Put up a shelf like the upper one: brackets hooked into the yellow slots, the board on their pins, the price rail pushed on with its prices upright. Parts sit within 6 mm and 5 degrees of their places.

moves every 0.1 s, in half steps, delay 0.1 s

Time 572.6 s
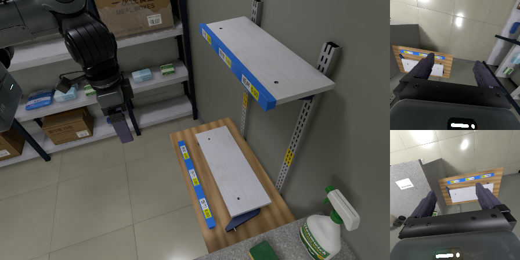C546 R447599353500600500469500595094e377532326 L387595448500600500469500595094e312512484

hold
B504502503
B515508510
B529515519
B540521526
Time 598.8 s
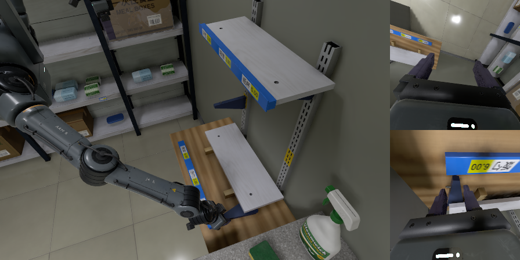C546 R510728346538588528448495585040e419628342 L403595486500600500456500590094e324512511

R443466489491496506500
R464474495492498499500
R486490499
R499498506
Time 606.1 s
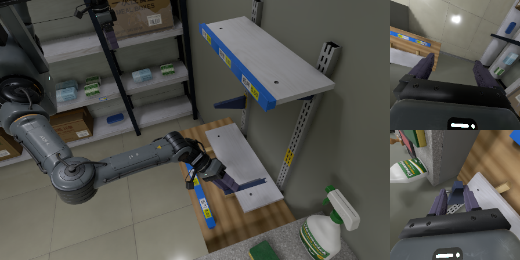C546 R521685353570561462447579530039e415620327 L403605486500600500456500590094e324522511

R543452543453498479500
R539448544453500479500
R539452542459500482500
R544460539468500488500
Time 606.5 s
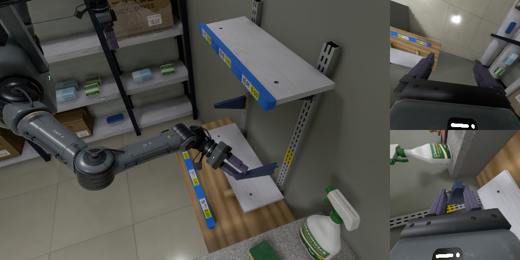C546 R530674363577533446460592499039e423622338 L403605486500600500456500590094e324522511

R544476527483500493500
R538492515
R521500506
hold
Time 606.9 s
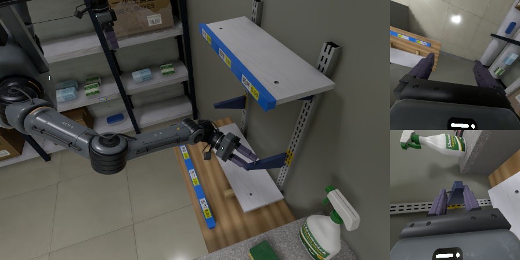C546 R539670368578524442464593489039e430621349 L403605486500600500456500590094e324522511

hold
R500500500
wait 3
R502500502
hold
hold
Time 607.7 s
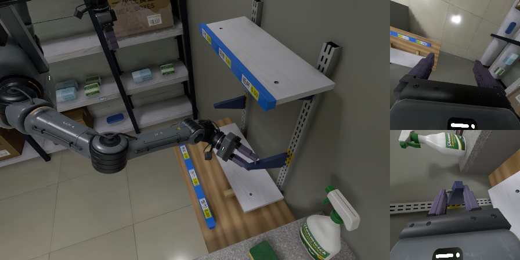C546 R539670368578524443464593489039e430621350 L403605486500600500456500590094e324522511

R500500498498500498500
hold
R502498500
R502496500501498496500
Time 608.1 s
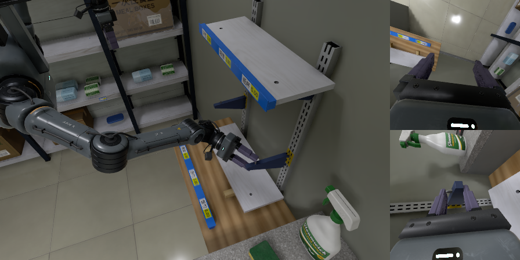C546 R539670368578523442464593489039e430621350 L403605486500600500456500590094e324522511

R504496501
R508498500
R512498502500500498500
R511498504
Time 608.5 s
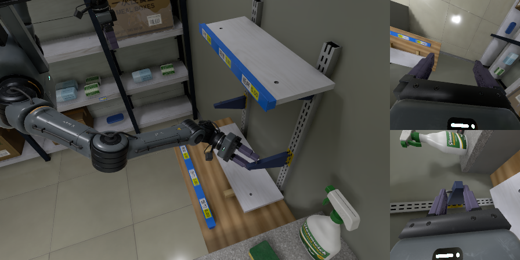C546 R540670368579522443466593489039e430620351 L403605486500600500456500590094e324522511

R509500506
R511500504
R515498505
R502498502
